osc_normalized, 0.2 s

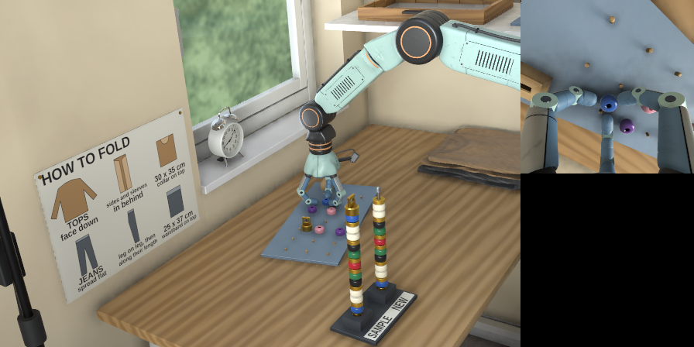R 620 16 12, -1 0 -100, -29 96 0, 34, tips 0 -25 133, 22 12 132, -22 13 132. Base. Camera -259 1373 817, 57 -72 -40, -80 -59 -10

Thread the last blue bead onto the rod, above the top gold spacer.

[0.002, -0.001, -0.030, 0.000, 0.000, 0.000, 0.52, 0.000, 0.000, 0.000, 0.000, 0.000, 0.000, 0.000, 0.000, 0.000, 0.000, 0.000, 0.000]
